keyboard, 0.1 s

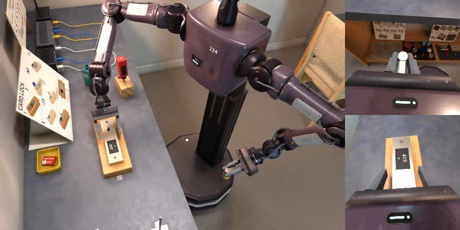R -223 978 698, 25 65 -72, -94 0 -33, 76. L 294 1037 562, -79 57 -21, -25 0 97, 23. Base. Camera 1066, 4 77 64, 100 -5 0

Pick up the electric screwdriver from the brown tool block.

R> a3 r11 w19 i4 q2 j2 z4 L> x23
